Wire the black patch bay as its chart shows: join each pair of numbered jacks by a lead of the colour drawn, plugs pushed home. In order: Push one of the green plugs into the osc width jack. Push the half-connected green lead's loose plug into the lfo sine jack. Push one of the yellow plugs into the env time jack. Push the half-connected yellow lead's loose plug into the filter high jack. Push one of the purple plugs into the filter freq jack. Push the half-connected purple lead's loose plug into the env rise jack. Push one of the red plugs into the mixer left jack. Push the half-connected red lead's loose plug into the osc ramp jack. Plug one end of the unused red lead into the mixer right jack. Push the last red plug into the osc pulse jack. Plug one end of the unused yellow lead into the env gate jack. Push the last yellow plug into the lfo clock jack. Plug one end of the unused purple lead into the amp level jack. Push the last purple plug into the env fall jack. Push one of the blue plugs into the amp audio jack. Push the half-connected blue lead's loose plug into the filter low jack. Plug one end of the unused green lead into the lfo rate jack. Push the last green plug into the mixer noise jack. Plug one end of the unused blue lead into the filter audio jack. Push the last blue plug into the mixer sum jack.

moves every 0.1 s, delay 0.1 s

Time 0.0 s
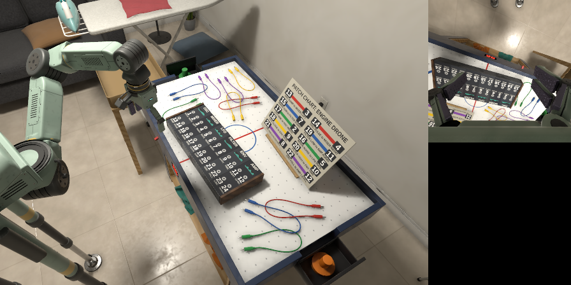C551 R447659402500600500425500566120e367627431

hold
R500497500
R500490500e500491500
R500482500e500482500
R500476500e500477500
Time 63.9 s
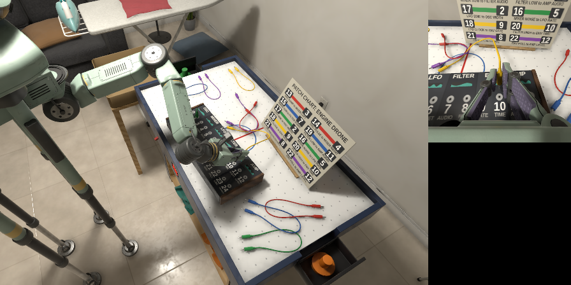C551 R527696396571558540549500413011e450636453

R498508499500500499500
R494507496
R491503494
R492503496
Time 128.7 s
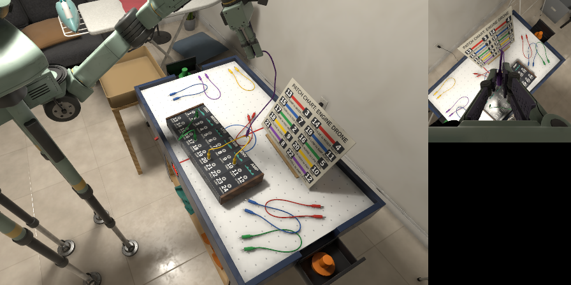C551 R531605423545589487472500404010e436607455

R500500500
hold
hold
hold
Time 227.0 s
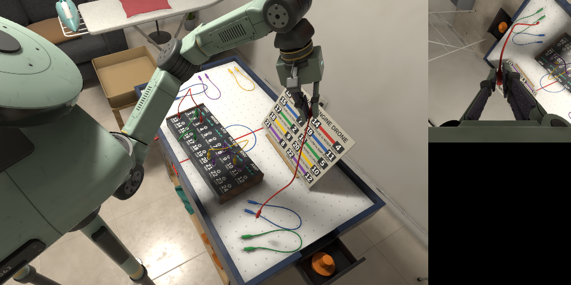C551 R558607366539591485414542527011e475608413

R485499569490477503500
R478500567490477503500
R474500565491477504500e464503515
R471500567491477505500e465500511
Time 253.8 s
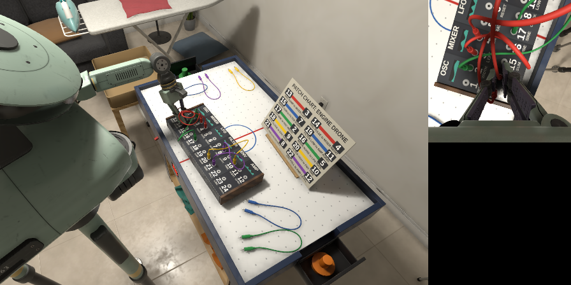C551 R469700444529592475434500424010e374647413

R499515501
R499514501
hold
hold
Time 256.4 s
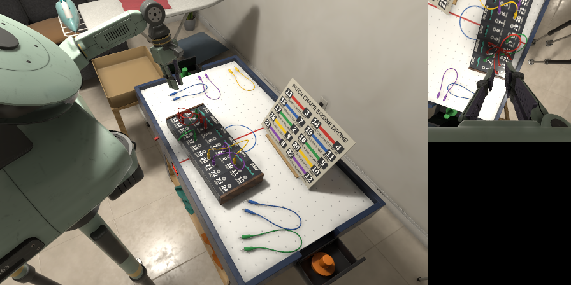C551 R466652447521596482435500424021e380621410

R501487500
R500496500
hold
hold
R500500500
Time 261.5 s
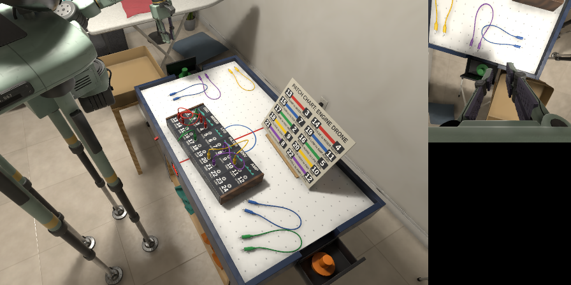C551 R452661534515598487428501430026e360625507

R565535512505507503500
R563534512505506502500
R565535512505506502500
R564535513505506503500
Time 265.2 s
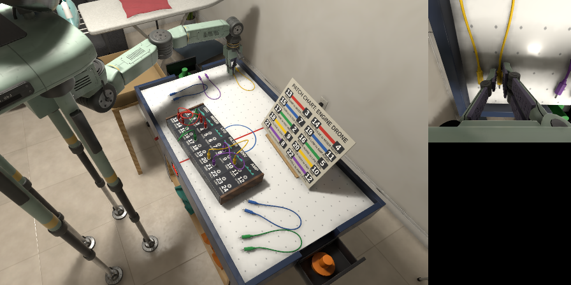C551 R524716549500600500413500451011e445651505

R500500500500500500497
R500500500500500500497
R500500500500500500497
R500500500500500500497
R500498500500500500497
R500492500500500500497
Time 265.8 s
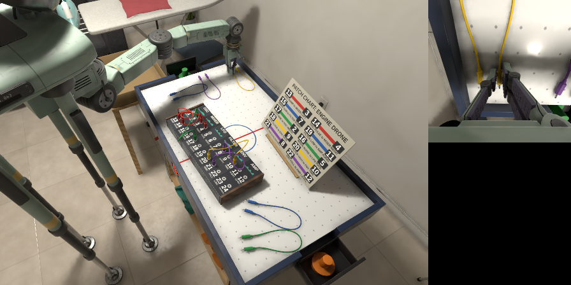C551 R524716549501600500413501451011e445651505

R500483500500500500497
R500469498500499500497
R501456496500497500497
R502446492500495499497
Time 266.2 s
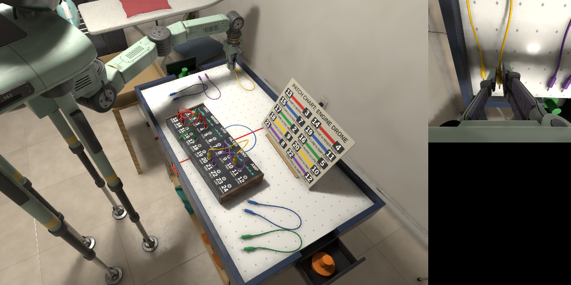C551 R524707549501600500413501450011e445648505

R504439486501492498497
R506435479501489497497
R507436473500487496497
R508437470500485496497
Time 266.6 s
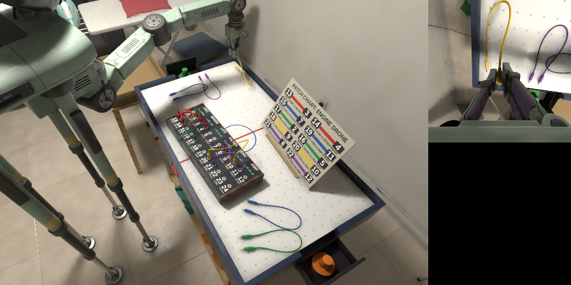C551 R526682542504600502421504439011e442635504

R508438469500484496504
R510438468500484496500
R509440469499485496500
R509439468499485495500
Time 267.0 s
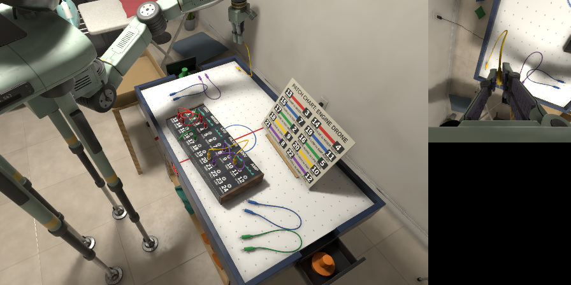C551 R530656529510599504436509423011e441622500

R508441470499485495500
R508445472499486496500
R507455477499489497500
R505468483500492498500
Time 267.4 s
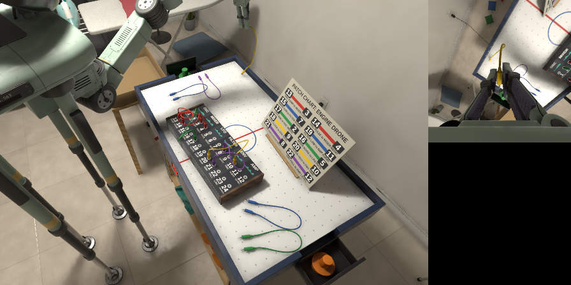C551 R533635519515599505452511413011e444611492

R503480490500495498500
R502490495
hold
R500500500
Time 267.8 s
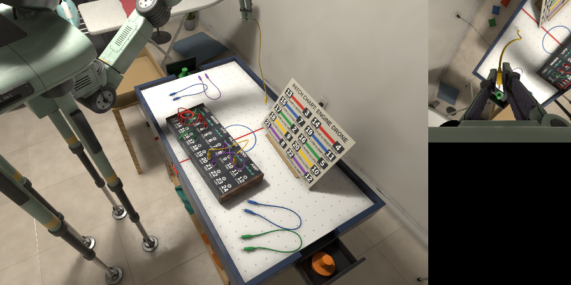C551 R534625514517598506460512409011e447606486

hold
hold
hold
hold
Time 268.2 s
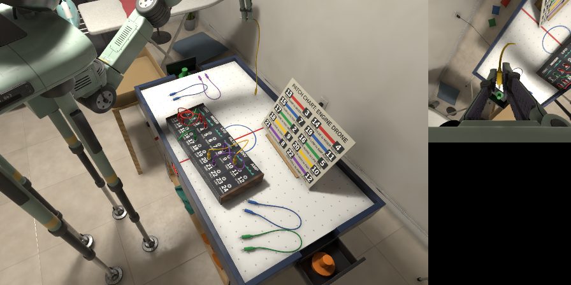C551 R534625514517598506460512409011e447606486

hold
hold
hold
hold
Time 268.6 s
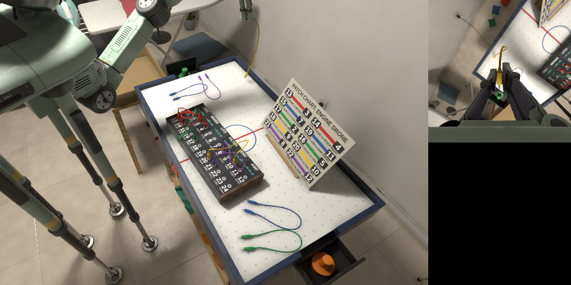C551 R534625514517598506460512409011e447606486

hold
R500500501 B500501500
B498506500
B495514500
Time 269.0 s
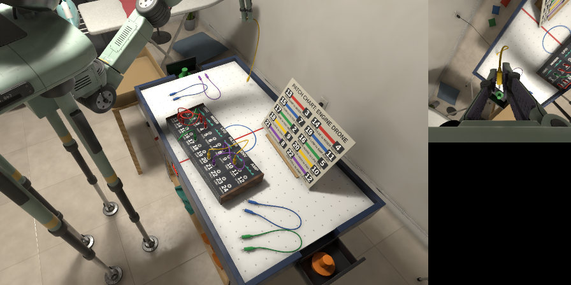C551 R534625514517598506460512409011e447606486

R499500500 B491523500
B488530500
B486534500
B485538501
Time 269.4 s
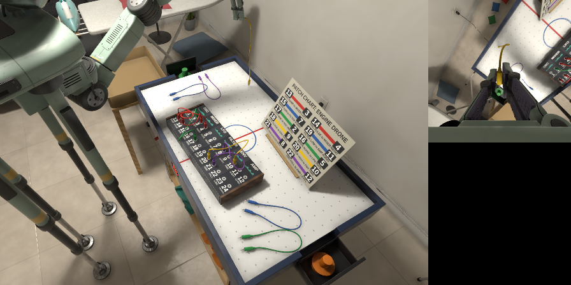C551 R524625517517598506460512409011e439606489

B485539501
B486537500
B487533500
B490527500
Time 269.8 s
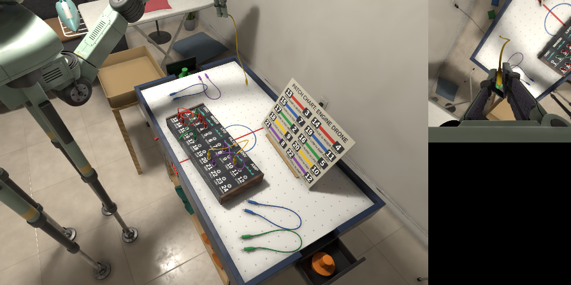C551 R510625523517598506460512409011e423606495

B492520500
B496512500
hold
hold
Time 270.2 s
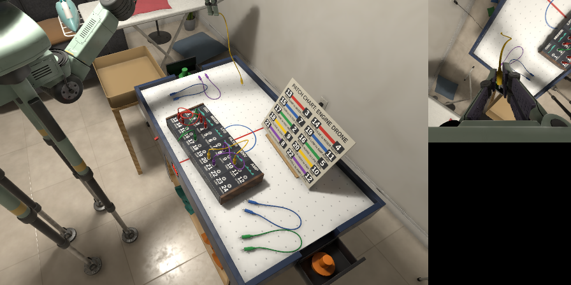C551 R500625526517598506460512409011e413606498

hold
hold
R499499500500499500500
hold
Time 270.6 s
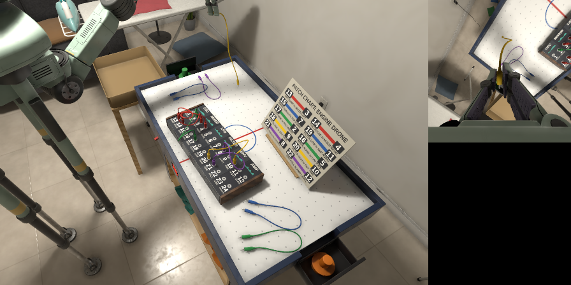C551 R501625526517598506460512409011e414606498

hold
hold
hold
hold
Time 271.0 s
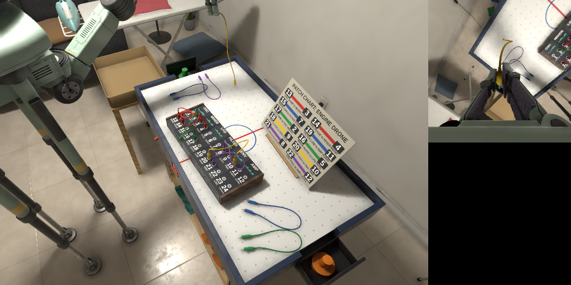C551 R501625526517598506461512409011e414606498

hold
hold
hold
hold
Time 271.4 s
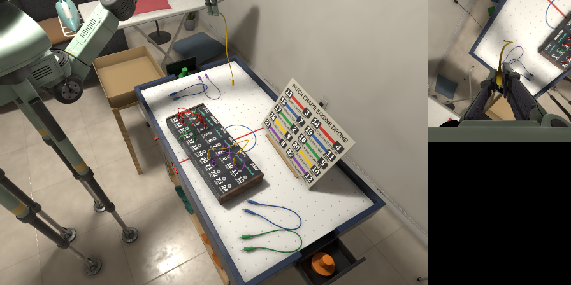C551 R500625526517598506461512409011e414606498

hold
hold
hold
hold
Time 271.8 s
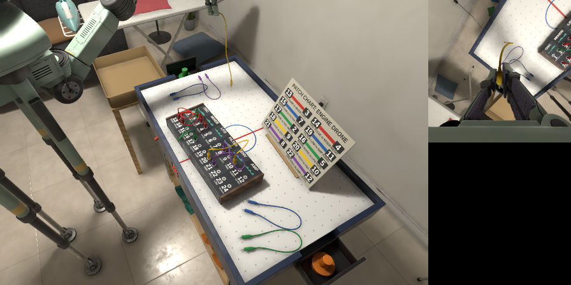C551 R500625526517598506461512409011e414606498

hold
hold
hold
hold
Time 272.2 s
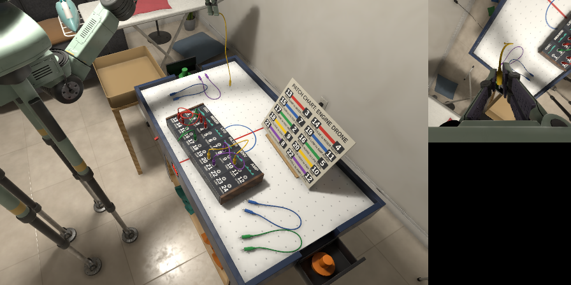C551 R500625526517598506461512409011e414606498

hold
hold
hold
hold
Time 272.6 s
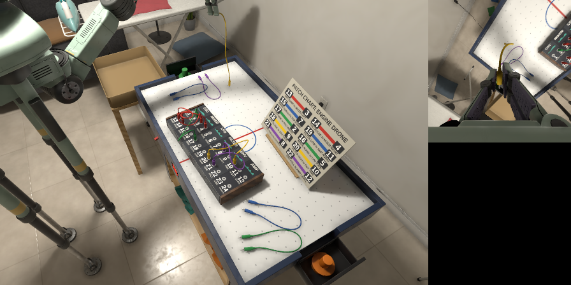C551 R500625526517598506461512409011e414606498

R502500494500499500500
R504499487499497500500
R508498474499494500500
R511498463498492500500
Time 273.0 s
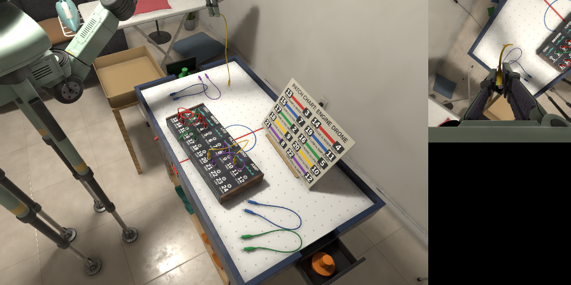C551 R502625522517598506464511408011e414606498

R515497450498489499500
R518497440498486499500
R520496434497485499500
R521496431497485499500
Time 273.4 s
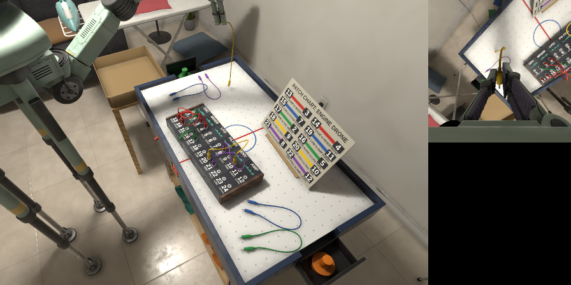C551 R508624501516598506480509402011e416604494

R520496433497484499500
R519497433497484499500
R519500436497484499500
R518505441497485499500
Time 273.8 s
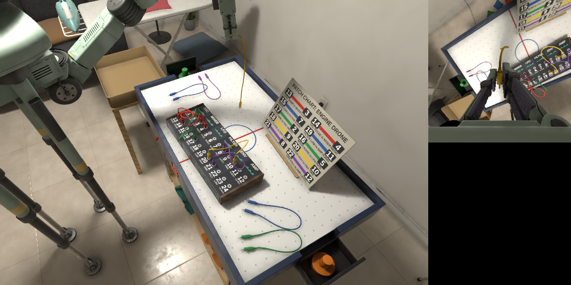C551 R517622473516599506503506400011e425602481

R515509451497487499500
R512512460498488499500
R508513475498491499500
R505513484499494499500
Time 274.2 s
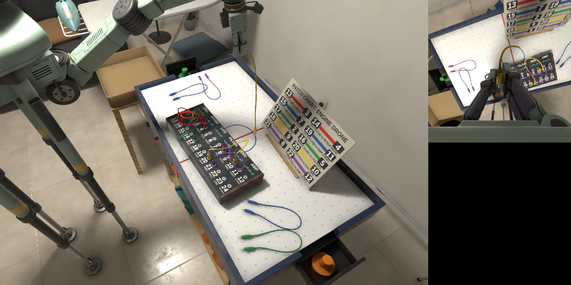C551 R523626453516599506521502402011e433604469

R503506493
R501500496
R501496497499500500500
R501495498
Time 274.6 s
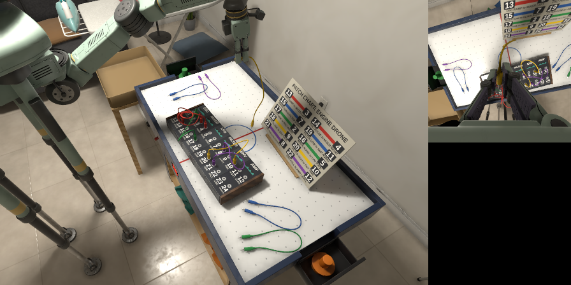C551 R524628450516598506525502403011e434605467

R501494498500500500500
R501494498
R501494498
R501494497
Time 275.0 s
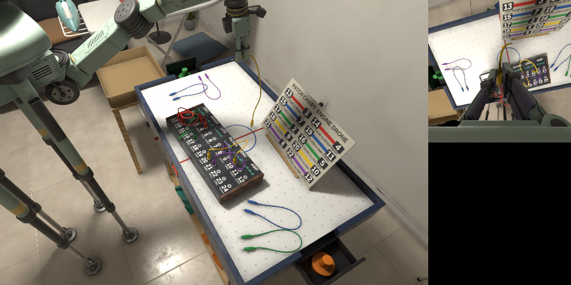C551 R524626449516599505525501403011e435605465

R501494497
R501495497
R501495497
R501495498
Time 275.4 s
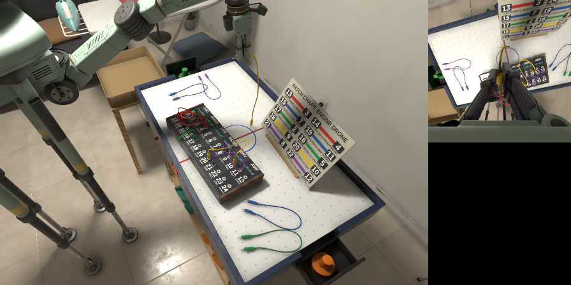C551 R525624448516598506525501403010e435604461

hold
hold
R500500500
hold
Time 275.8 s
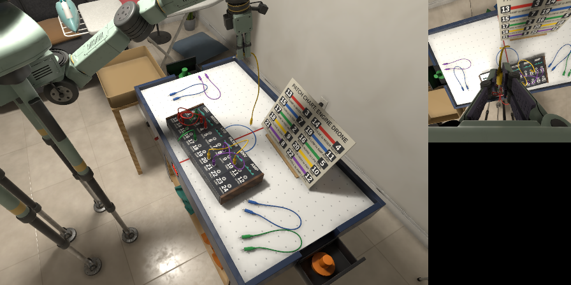C551 R525623447516598506525501403010e436604459

hold
R500499499
R500500498
R500507498
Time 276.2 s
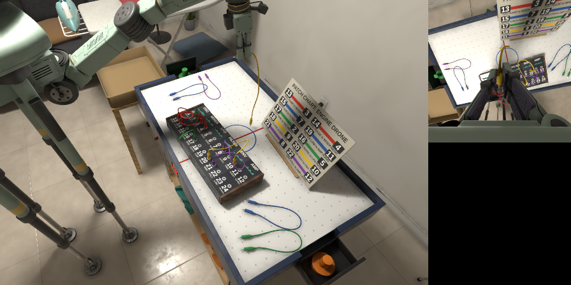C551 R525622447516598506525501403010e436604459

R501517498
R501529498500499499500
R500537494e496512532
R498539486501499496500e498517534
